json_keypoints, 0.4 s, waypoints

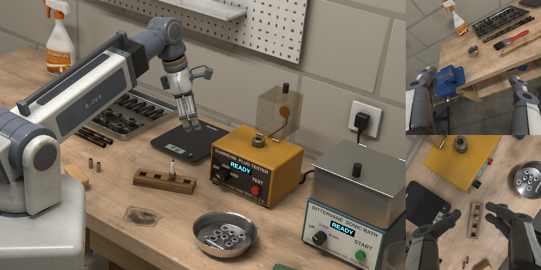R 341 -562 198, -4 -32 -95, -99 16 -1, 43, tips 0 -31 145, 12 30 147, -12 29 146. L 607 247 224, 59 -60 -54, -80 -45 -39, 126, tips 0 75 145, 12 -74 147, -12 -74 147. Camera -1152 -345 969, 87 -14 -47, -13 -99 6
{"right": {"points": [346.0, -523.8, 311.4, 372.5, -567.0, 198.0, 309.9, -557.0, 197.3], "thumb": [0.0, -30.9, 145.1], "index": [11.5, 29.8, 146.6], "middle": [-11.5, 29.5, 146.3]}, "left": {"points": [535.9, 318.1, 288.5, 548.6, 214.0, 194.9, 666.0, 279.2, 252.4], "thumb": [0.0, 75.2, 145.4], "index": [11.5, -74.1, 146.5], "middle": [-11.5, -74.1, 146.5]}}

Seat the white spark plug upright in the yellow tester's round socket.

{"right": {"points": [362.0, -473.9, 235.2, 377.1, -518.7, 120.4, 318.4, -493.4, 120.6], "thumb": [0.0, -31.6, 145.0], "index": [11.5, 30.2, 146.7], "middle": [-11.5, 29.9, 146.4]}, "left": {"points": [535.8, 318.2, 288.4, 548.5, 214.1, 194.9, 665.9, 279.3, 252.5]}}
